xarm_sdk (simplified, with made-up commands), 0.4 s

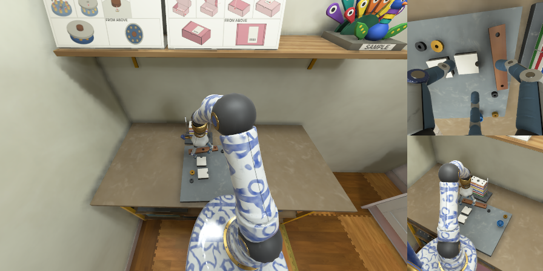R 475 178 116, -2 0 -100, 83 -56 -2, 80, tips 0 -48 146, 42 24 146, -42 24 146. Base. Camera 18 152 776, 66 1 -75, 1 -100 0
arm.set_servo_cartesian([474.9, 178.1, 115.7, -178.9, 0.7, 56.0])
arm.set_gripper_position(479)
arm.move_thumb(0.0, -47.9, 146.4)
arm.move_index(42.1, 23.7, 146.1)
arm.move_middle(-41.6, 23.8, 146.4)
base.move(0.0, 0.0, 0.0)

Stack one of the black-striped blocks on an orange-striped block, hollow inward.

arm.set_servo_cartesian([451.7, 175.1, 78.6, -178.0, 1.2, 63.6])
arm.set_gripper_position(482)
arm.move_thumb(0.0, -47.7, 146.5)
arm.move_index(42.1, 23.1, 146.1)
arm.move_middle(-42.1, 23.4, 146.4)
